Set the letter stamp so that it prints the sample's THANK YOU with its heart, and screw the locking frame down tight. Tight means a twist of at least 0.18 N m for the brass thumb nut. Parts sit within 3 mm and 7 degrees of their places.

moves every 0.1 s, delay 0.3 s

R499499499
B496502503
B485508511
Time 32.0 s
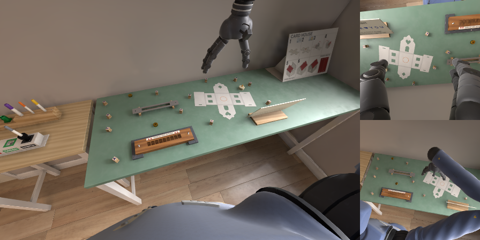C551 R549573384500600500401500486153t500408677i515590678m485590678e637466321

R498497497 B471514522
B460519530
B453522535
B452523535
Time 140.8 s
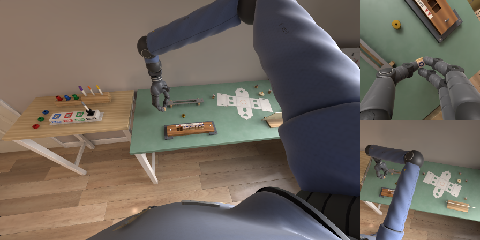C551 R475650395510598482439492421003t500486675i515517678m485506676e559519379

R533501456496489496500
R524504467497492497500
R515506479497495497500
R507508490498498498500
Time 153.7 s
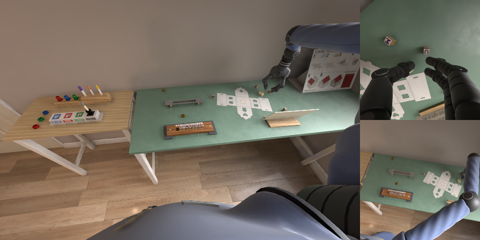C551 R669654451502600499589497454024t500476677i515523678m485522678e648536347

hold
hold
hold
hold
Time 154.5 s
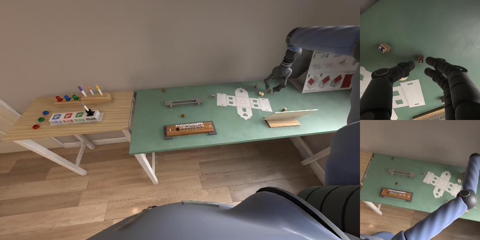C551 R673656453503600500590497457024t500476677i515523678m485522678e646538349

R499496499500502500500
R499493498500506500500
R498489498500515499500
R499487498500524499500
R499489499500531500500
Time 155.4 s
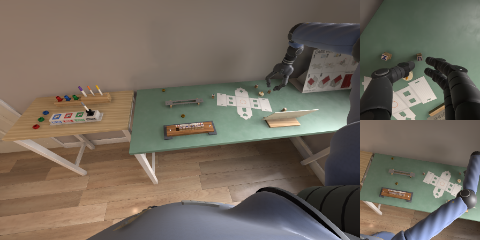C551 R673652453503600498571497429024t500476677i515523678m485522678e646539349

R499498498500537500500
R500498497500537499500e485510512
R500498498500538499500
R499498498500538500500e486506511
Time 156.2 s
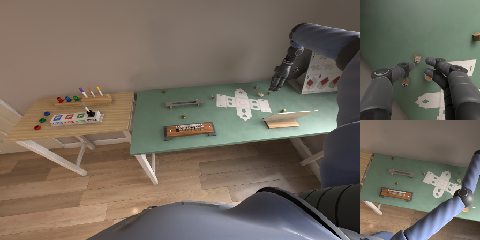C551 R674653453500600496464496407024t500476677i515523678m485522678e643545352

R500499497500538500500
R499499498500537499500e494511506
R499498497500538499500e495504503
R499498496500538500500
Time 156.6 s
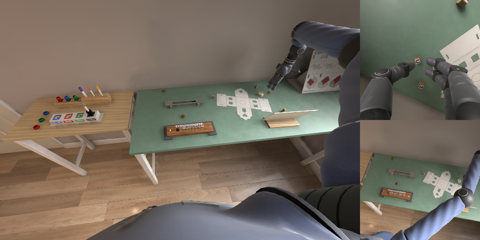C551 R674651453498600497419496442024t500476677i515523678m485522678e643544352

R499497497500538500500e496506504
R499498497500538500500
R499498498500537500500e498506503
R500499497500537500500e499503502
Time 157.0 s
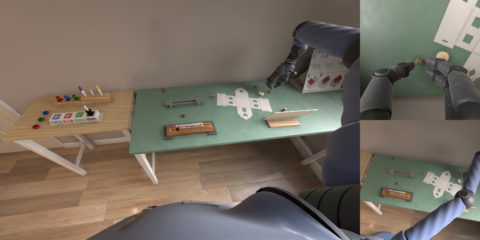C551 R674651453497600499400497496024t500476677i515523678m485522678e645544350

R499498498500538500500
R499497498500538500500
R499499497500538500500e500503501
R499498497500538499500
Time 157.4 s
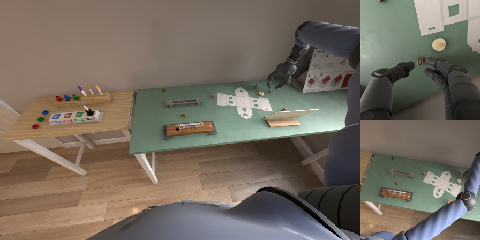C551 R675651453496600500414496551024t500476677i515523678m485522678e648543348

R499497498501537499500
R499498498500538500500e500508503
R500498498500538500500e496504505
R499498499500537500500
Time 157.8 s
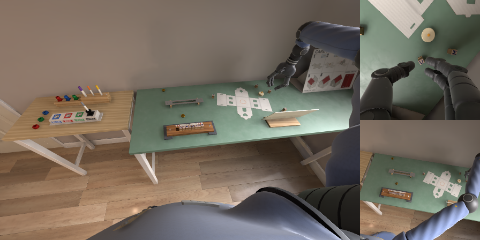C551 R675651453497600503457497590024t500476677i515523678m485522678e651543345

R499498498501537500500e496506504
R499500497501538500500e496503504
R499501498500537500500
R499505498500533500500
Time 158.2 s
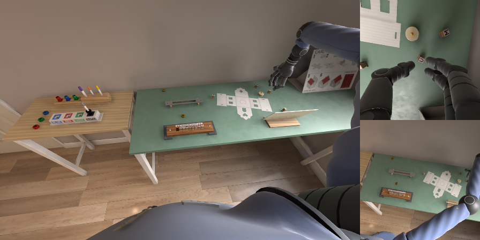C551 R675651453499600504513496599024t500476677i515523678m485522678e652545344

R499506498500527499500
R500503498501518499500
R499500498501509500500
R499498498500503500500
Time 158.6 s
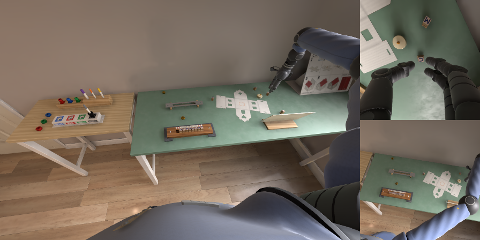C551 R675658453501600504563496578024t500476677i515523678m485522678e653551344

hold
R498498499500500500500
R499498498
hold
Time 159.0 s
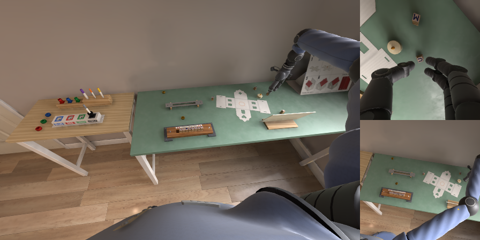C551 R675659453502600504576496565024t500476677i515523678m485522678e653553343

hold
hold
hold
hold
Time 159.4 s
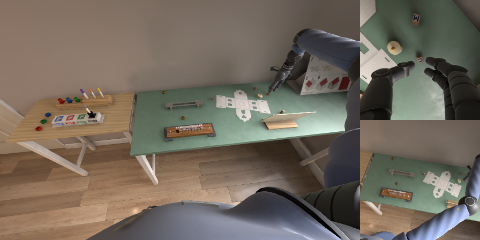C551 R675659453502600504576496565024t500476677i515523678m485522678e653553344

R498497498
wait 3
R499501498
R500505498e491504509
R500509498e491504510
R499510498e492506509
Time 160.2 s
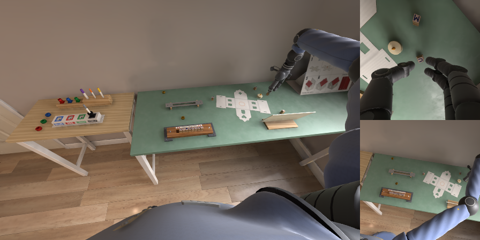C551 R675659453502600504576496565024t500476677i515523678m485522678e653553343

R499511497
R499509498
R499506498
R499502498
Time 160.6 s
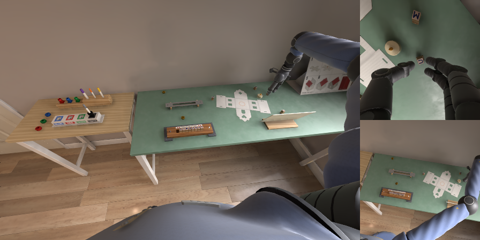C551 R675663453502600504576496565024t500476677i515523678m485522678e652553344

hold
hold
Rt500505500i500496500m500496500
Ri500495500m500495500
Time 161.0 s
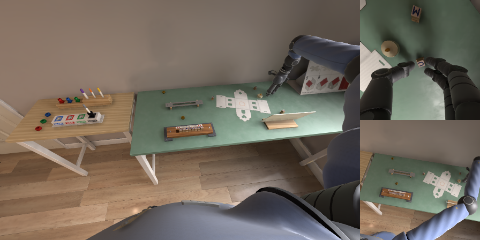C551 R675667453502600504576496565024t500476677i515523678m485522678e652554344

Rt500505500i500495500m500495500
Rt500505500i500495500m500495500
Rt500505500i500495500m500495500
Rt500505500i500495500m500495500
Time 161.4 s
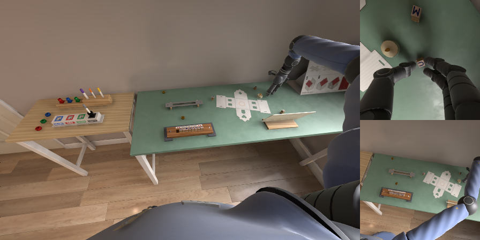C551 R675667453502600504576496565017t500480677i515519678m485519678e652554344

Rt500500499i500499500m500495500
Rt500500499i500500499m500495500
Rm500495500
Rt500502499i500497499m500499499
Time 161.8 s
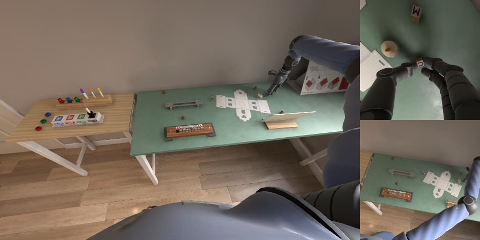C551 R675667453502600504576496565008t500484677i515516679m485513678e652554344

Rt500505499i500494499m500499499
Rt500508498i500492498m500497498
Rt500508497
Ri500491497m500497498
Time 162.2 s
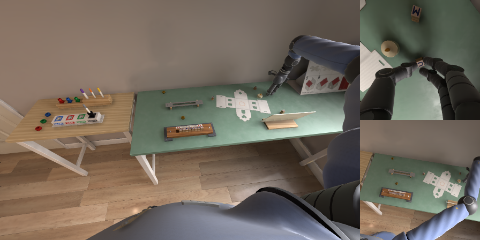C551 R675667453502600504576496565007t500484676i515516678m485509678e652554344

Rm500498499
hold
Rt500506498
hold
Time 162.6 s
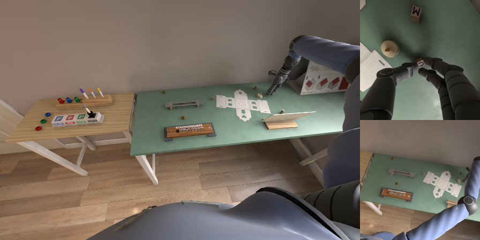C551 R675667453502600504576496565003t500486676i515516679m485506676e652554344

R499495498
R498492498500499500500
R492484495500496500500
R483477490501491500500
R468472483501482501500
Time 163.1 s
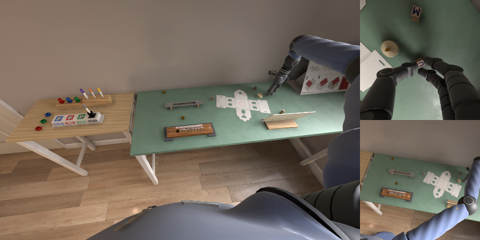C551 R675666453502600504576496565002t500486676i515516679m485505676e652554344

R453471476502474502500
R443476472502469503500
R440484470501466503500
R437492470500465503500
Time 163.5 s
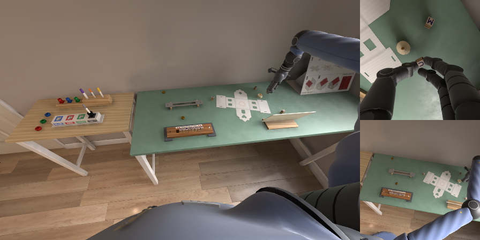C551 R668658449501600505565495576002t500486676i515516679m485505676e659549337

R437498470500465504500e507499491
R437499470499464504500e503499497
R437499469499464504500
R437500469499465505500
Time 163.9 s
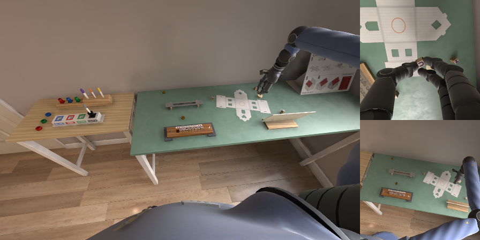C551 R642651437496600508521493598002t500486676i515516679m485505676e669546326

R438500470498465505500
R438500471498465504500e489496515
R436500471498465504500e485494519
R436498470498464504500e480497523
